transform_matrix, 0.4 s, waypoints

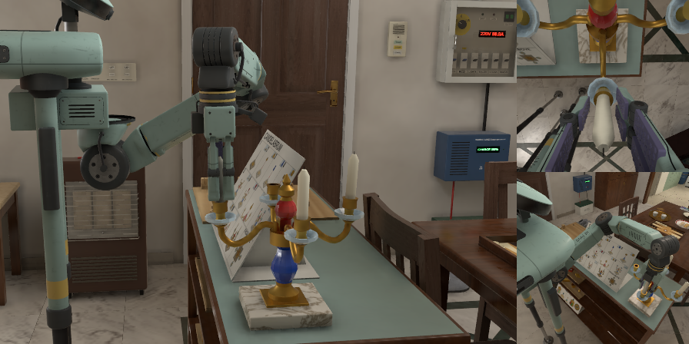R 399 -422 247, 3 0 -100, -13 -99 0, 36. Base. Camera 151 -1523 515, 27 94 -21, 96 -27 2
matrix: 0.991 -0.134 0.031 0.399 -0.133 -0.991 -0.005 -0.422 0.031 0.001 -1.000 0.247; gripper: 0.036
base: 0.000 0.000 0.000

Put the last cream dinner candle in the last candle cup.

matrix: 0.991 -0.134 0.030 0.441 -0.134 -0.991 -0.005 -0.417 0.031 0.001 -1.000 0.263
